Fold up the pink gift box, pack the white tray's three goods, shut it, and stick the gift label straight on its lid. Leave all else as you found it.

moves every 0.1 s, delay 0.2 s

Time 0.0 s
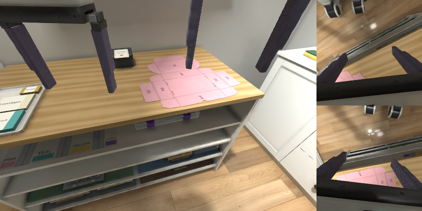C541 R534532317500600500401500510128e585479265 L459543315500600500400500510128e397489275 E506542

hold
B503500495
B512500482
B524499465
R502501502 L502501502 B535498450
L502501502 B542498440
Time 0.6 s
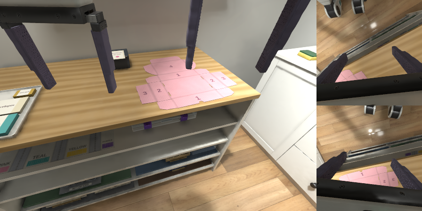C541 R534532317500600500401500510128e586479265 L459543315500600500400500510128e397489275 E506542

B545498436
B543498437
B538498443
B531498454
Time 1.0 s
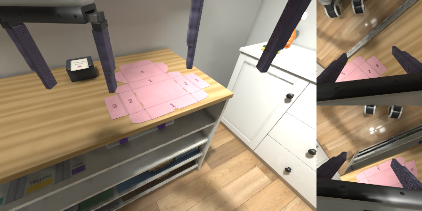C541 R534532317500600500401500510128e584479264 L459543316500600500400500510128e396489270 E506542

B521499470
B509500487
R498499499 L498499498 B502500504
B503500518
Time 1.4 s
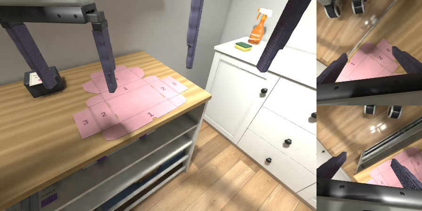C541 R534532317500600500401500510128e585479264 L459543315500600500400500510128e397489275 E506542

B507500529
B512500540
R499500500 L499500500 B515501551
B518501560
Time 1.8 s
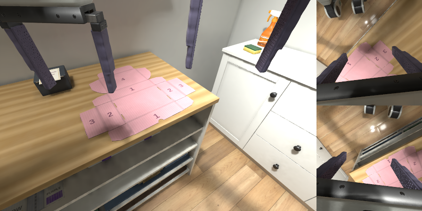C541 R533532317500600500401500510128e586479263 L459543315500600500400500510128e398489276 E506542

B520501566
B521501571
B522502575
R499500500 L499500500 B522502576
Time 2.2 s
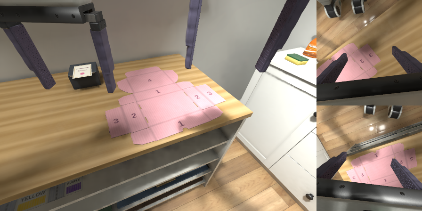C541 R533532317500600500401500510128e586479261 L459543315500600500400500510128e398489276 E506542

B521501574
B520501571
B519501566
B517501558
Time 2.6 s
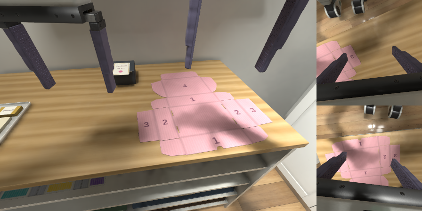C541 R533532317500600500401500510128e586479261 L459543315500600500400500510128e398489276 E506542

B514501549
L501500499 B511501539
B507500527
R501500500 L501500500 B504500515
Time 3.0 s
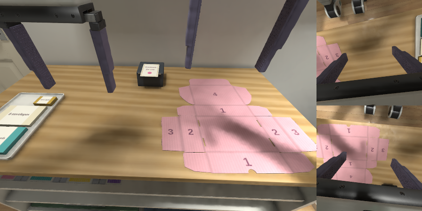C541 R533532317500600500401500510128e586479263 L459543315500600500400500510128e398489276 E506542

R502500499
hold
hold
hold
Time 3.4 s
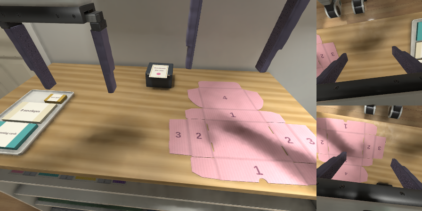C541 R533532317500600500401500510128e585479265 L459543315500600500400500510128e397489275 E506542

hold
E503504
E511516
E518527
E517525
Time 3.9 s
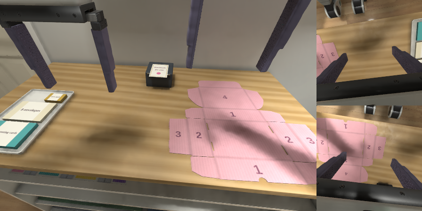C542 R534532317500600500401500511128e586479264 L460543316500600500401500511128e397489276 E506542

hold
hold
hold
hold
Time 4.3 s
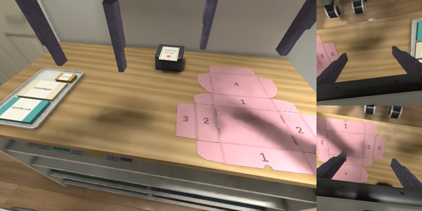C547 R540530316500600500401500517128e588477260 L465541319500600500401500517128e400487284 E510548

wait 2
R515514493501514501482 L516506500497482497460
R530529485503528502500 L532513500493465495460
R538534482504533503500e540504468 L540515500491459495460e521494509
R537533482503533503500e538510470 L539515501492458494500e519493506
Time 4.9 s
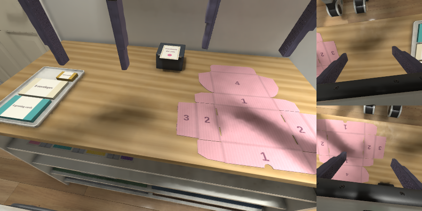C547 R542533315500600501403500526128e591477258 L468542320502600498400502506128e402487285 E510548

R535532482503533502500e539518475 L538514502493458493460e515495505
R536533482503533502500e541528478 L539514502492458493460e513496504
R536533483503533503500e540534479 L539514502492458493460e513496503
R536533483503534503500e537537478 L539514503492458493460e513495501
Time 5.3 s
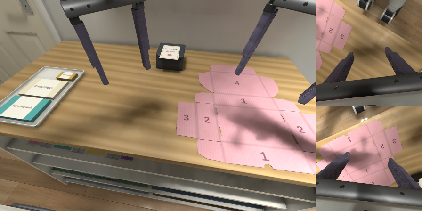C547 R558548307498600507428493569110e609482245 L485549320514599491416507446088e411484288 E510548

R536533482503534502500e532537476 L538514503492458493460e515493500
R537533482502533502500e528539474 L539514503491459494471e519492499
R537533482502533502500e524541472 L545517501487461495500e529496506
R535531483502531502500e520540473 L552521499482463495500e538502513
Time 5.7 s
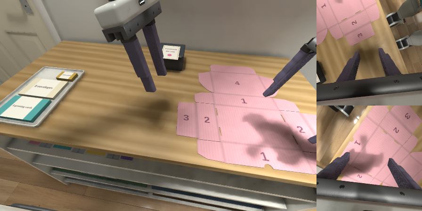C547 R574562299498599514471486595110e625498234 L502555321529595492466503406048e418482289 E510548

R521519490502519501500e511527483 L555523498479464495500
Re503508495 L556523498479464495500
R500500500500501499500 L556523499479464495500
L556523499479464495500
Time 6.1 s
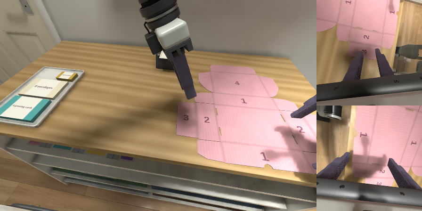C547 R587574293501599517511483598110e634514223 L521563321539591490515483403035e433482294 E510548

L556522499479464495500
L556522500479464495500
L556522501479464495500
L553521501481466495500
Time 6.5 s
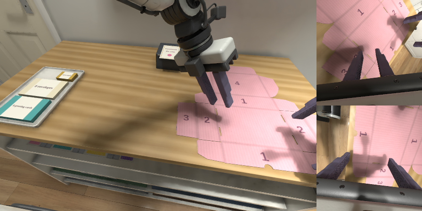C547 R588575293502598518513482598110e634514223 L549574320553583486563450441035e451488299 E510548

L533512500488479496500
L511504500496493498500
hold
hold
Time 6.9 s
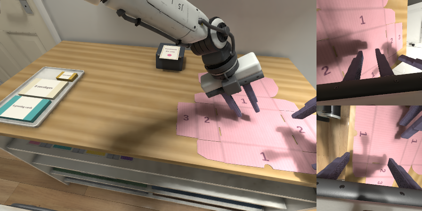C547 R588575293502598517513482598110e634514223 L568582320563577491576437487035e466495299 E510548

R494504497 L499510500500500500500
R487507494 L499520500
R484509493500501500500 L500520499
R484509492 L500513500
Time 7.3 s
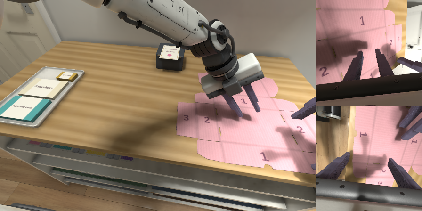C547 R587575293502598518513482598110e634514224 L569583321564576492576435490035e466496300 E510548

R484509492500501500500 L500508500
R484509493 L498508499
R484510494499501501500 L489507495500501501500
R485510494 L478507490
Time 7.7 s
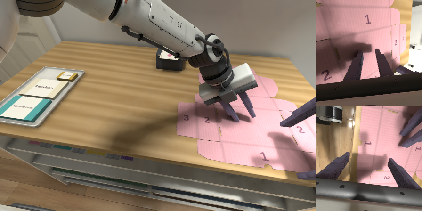C547 R580579289503598518514482597110e633512227 L569589321564576492575435490035e466500302 E510548

R484509493500501500500 L471508486499502501500
R485510493 L469508484499502502500
R491515497 L469509484499502503500
R497518500 L471509484499503503500
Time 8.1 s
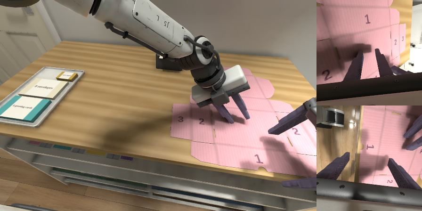C547 R572583286503598517516483597110e631510231 L563589319565575492574434489034e459497303 E510548

R500512501 L481508489
L490508493
R500500500
hold
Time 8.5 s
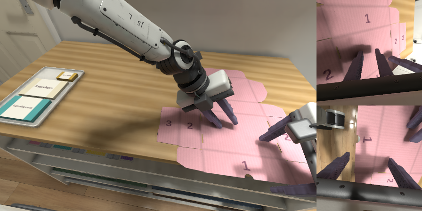C547 R570589285503598517516483597110e631510234 L554589314565575491574434487034e451494302 E510548

hold
R504503503500499500500 L497510496
R507506505500498500500 L497512497
R505510505
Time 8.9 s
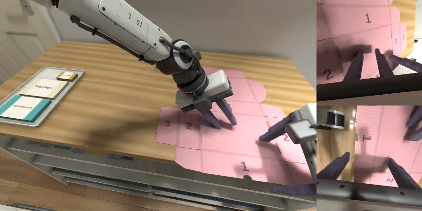C547 R570589285503598517516483597110e631511234 L553589314565576491575435487034e451493302 E510548

R502511504e502509503
R501507507e501507505
R502502509e500504505
R501494508
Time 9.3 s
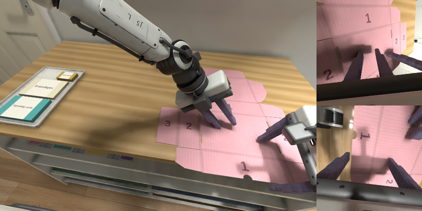C547 R572593287503598517514482597110e632514234 L553589314565576491575435487034e451494303 E510548

R501489505
R501486506
R501485507
R501484509
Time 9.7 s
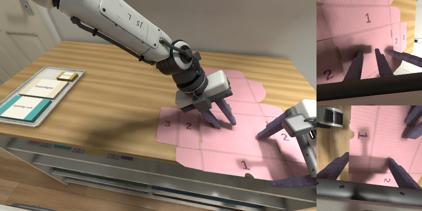C547 R572591289503599517514483598111e632514236 L553589314565576491575435487034e451494303 E510548

R501485511
R502487514
R503490520
R504494529 L498512496
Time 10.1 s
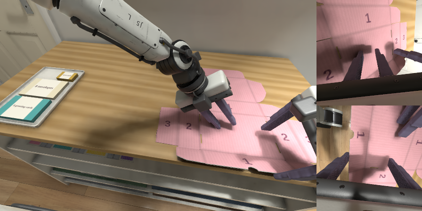C547 R573585292503599516514484598111e631512236 L553589314565576491575435487034e451494303 E510548

R505498534e492493515
R505501531e493494514
R504503526e494497513
R504509522
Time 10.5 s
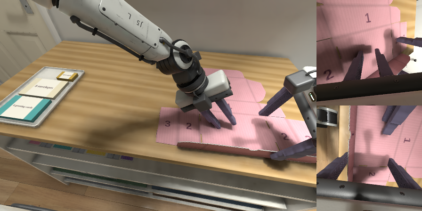C547 R574582303503599516514484598110e629509241 L553589314565576491575435487034e451493302 E510548

R504513518
R503515513
R502516509
R502518508499500500500
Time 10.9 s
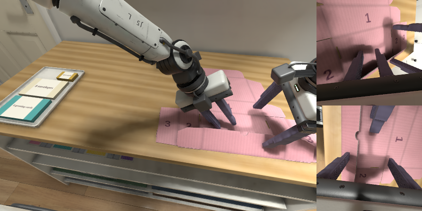C547 R576585311502599516515484598110e626509247 L553589314565576491575435487034e451494303 E510548

R502521507499500500500
R502519506501500500500
L498510496
L498504496
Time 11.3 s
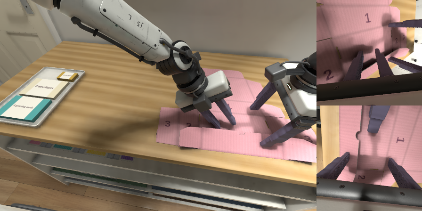C547 R576588312501599510514490598111e625510251 L553589315565576492575435487034e452494303 E510548

L497496497498501501500
L490489501498500499500e488493497
R502513504 L485484509498499497500
L481484512499500496500
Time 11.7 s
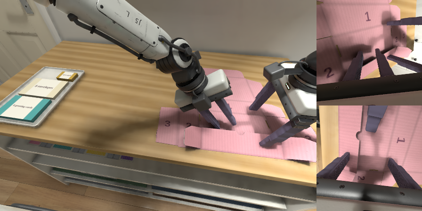C547 R576589313501600509514491599110e624510251 L551588314564576490575435487035e451493302 E510548

L481485513499500496500
L482485513499499496500
L482486513499499496500
L481494516499500496500
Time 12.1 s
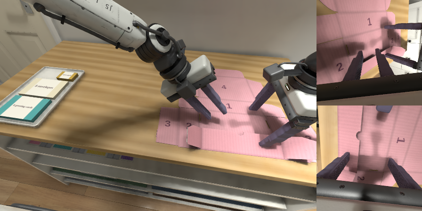C547 R576589313501599510514490598111e625510251 L544581318568572490571431489035e439492302 E510548

L482502521499501497500
L482506523499501498500
L483505522499500497500
L482505522499500497500
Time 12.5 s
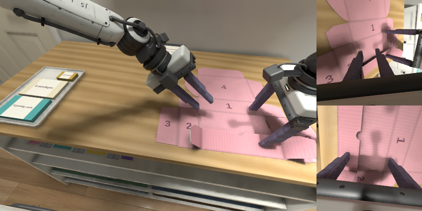C547 R576589313501599510514490598111e625510251 L536578325573568489567427490035e428496304 E510548

L482505522500500497500
L482505522500501497500
L482505522499501497500e486521504
L483505523499500498500e486521503
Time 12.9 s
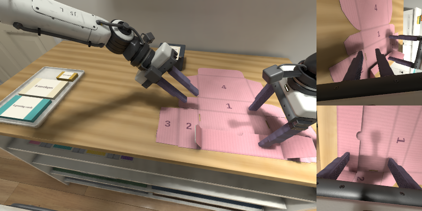C547 R576589313501599511514489598110e625510251 L527580335576564488563423490035e420503305 E510548

L482506522499500498500e489518502
L482505522500500497500e492515502
L484505520500500497500
L492506512499500498500
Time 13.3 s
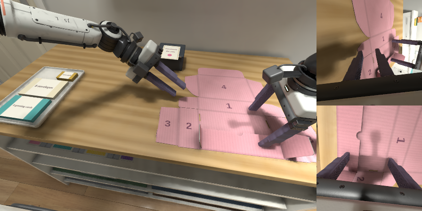C547 R576589313501599511514489598110e625510251 L519581343578561487560421490035e414512307 E510548

L499507505499500498500
L503507501
L503508500500500499500
L504508500500500499500
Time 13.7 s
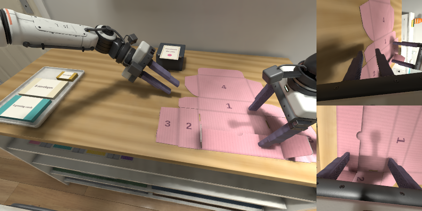C547 R576590313501599511514489598110e625510251 L515584349581558486557418491035e413517308 E510548

L503507501500500498500
L502504501
R502506501
R501498498
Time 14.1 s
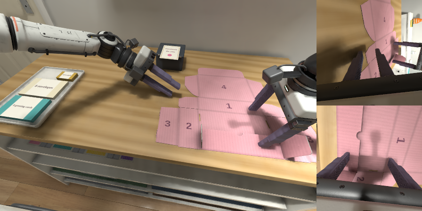C547 R576590313501599511514489598110e625510251 L516586349582556486555417490035e413520308 E510548

R500489494502501499500
R499485487498500500500
R497488480494500501500e501493493
R496496473492500501500e501495494 L500501500
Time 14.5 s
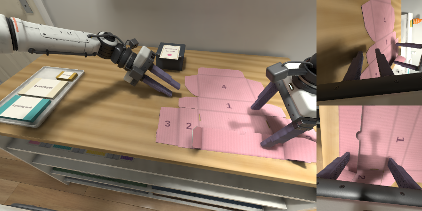C547 R575586311502599511515488598110e625510249 L516587349582556486555417490035e413520308 E510548

R495503468492500501500e504500492
R495506462e507503486
R495506461
R496504475
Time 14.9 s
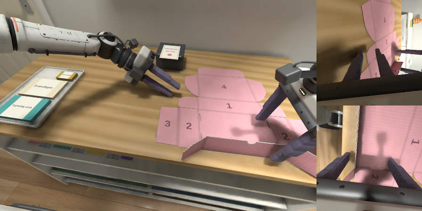C547 R574585298500600501515499599110e626508246 L516587349582556486555417490035e413520308 E510548

R499502492499500500500
L500501500
hold
hold
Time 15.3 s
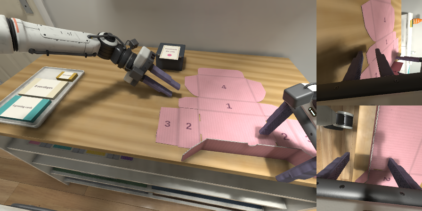C547 R572587290500600500515500599110e629510240 L516587349582556486555417491035e413520308 E510548

hold
R500500500500500500460
R500500500500500500460
R500500500500500500460
hold
R500501500500500500460
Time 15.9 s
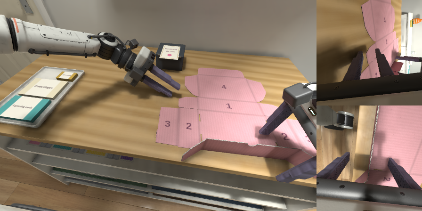C547 R572587290500600500515500599110e629510241 L516587349582556486555417490035e413520308 E510548

R500501500500500500460
R500500500500500500460
R500500500500500500461
hold
